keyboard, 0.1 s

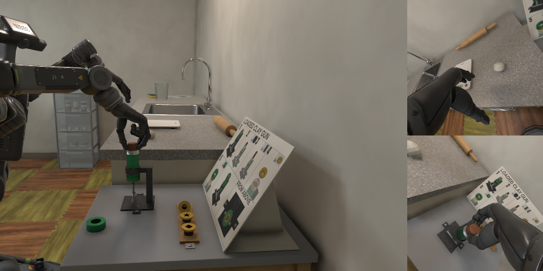R -206 244 890, 1 100 0, 88 -1 48, 22, tips 15 25 125, 24 63 125, 6 62 125, -10 42 56, -22 42 51. L -369 155 1266, 0 100 0, -88 0 -48, 96, tips 15 12 123, 21 -106 124, 4 -106 125, -13 -107 122, -28 -104 102. Camera 437, 1 23 97, 100 -3 0

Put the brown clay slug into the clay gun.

R> z2 index 0 2 0 middle 0 1 0
